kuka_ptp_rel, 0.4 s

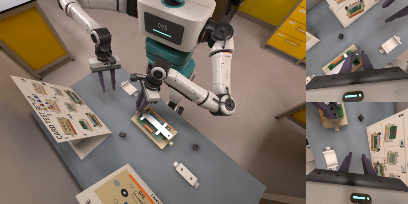R joints 107 43 -101 120 -97 75 19, 457 -128 145, 32 9 -94, 83 -51 24, 40. L joints 65 31 -58 119 -115 98 34, 444 60 125, 28 -24 -93, -66 -75 0, 32. Torso joints 372. Base. Camera 679 283 754, -40 -25 -88, -54 84 1

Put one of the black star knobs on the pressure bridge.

R: PTP_REL {A1 0.01, A2 0.05, A3 0.01, A4 0.04, A5 0.01, A6 0.00, A7 -0.01}
L: PTP_REL {A1 -1.16, A2 0.35, A3 -0.87, A4 0.22, A5 -1.32, A6 -1.11, A7 -0.13}
L: GRIP(27.2)
